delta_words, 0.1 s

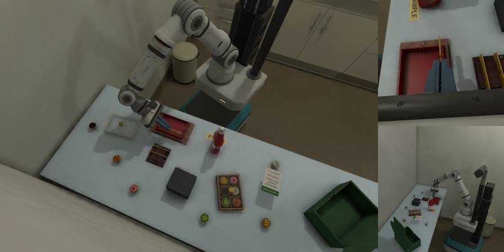R -72 846 439, 68 67 -29, -38 0 -92, 1. Base. Camera 1618, 2 88 47, 100 -3 0

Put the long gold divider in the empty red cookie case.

R right 13 down 10 away 32 ccw 1 close 1 B500500500
